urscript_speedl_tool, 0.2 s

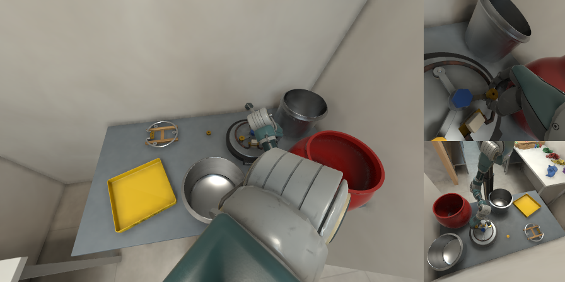R 266 630 438, 0 100 0, 92 0 39, 20, tips 15 30 124, 24 65 125, 6 66 125, -10 40 64, -21 39 58. Base. Head -48 56. Camera 733, 0 83 56, 100 0 0

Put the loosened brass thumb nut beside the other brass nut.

speedl(in_tool([-0.003, 0.002, 0.000, -0.01, 0.00, -1.90]), a=5)
rq_move(242)
set_thumb([0.002, 0.012, -0.008])
set_index([-0.002, -0.009, -0.005])
set_middle([0.000, -0.009, -0.002])
set_ring([0.000, 0.000, -0.009])
set_little([0.002, 0.003, -0.007])
set_base([0.000, 0.000, 0.00])
set_head([0.00, 0.00])
